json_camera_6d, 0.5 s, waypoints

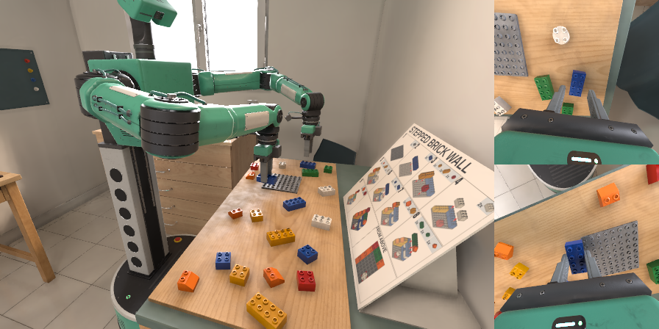R 66 41 805, 1 93 37, 45 -34 83, 31. L 260 -54 1000, 2 93 37, 44 -34 83, 44. Base. Camera 406, -1 -93 -37
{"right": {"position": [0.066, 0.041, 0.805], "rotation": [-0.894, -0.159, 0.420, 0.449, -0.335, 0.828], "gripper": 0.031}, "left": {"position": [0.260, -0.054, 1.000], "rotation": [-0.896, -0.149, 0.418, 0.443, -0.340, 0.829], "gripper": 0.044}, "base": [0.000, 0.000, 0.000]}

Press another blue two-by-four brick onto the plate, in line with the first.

{"right": {"position": [0.084, 0.044, 0.839], "rotation": [-0.943, -0.112, 0.312, 0.331, -0.357, 0.873], "gripper": 0.000}, "left": {"position": [0.260, -0.054, 1.000], "rotation": [-0.896, -0.150, 0.418, 0.443, -0.341, 0.829], "gripper": 0.044}, "base": [0.000, 0.000, 0.000]}
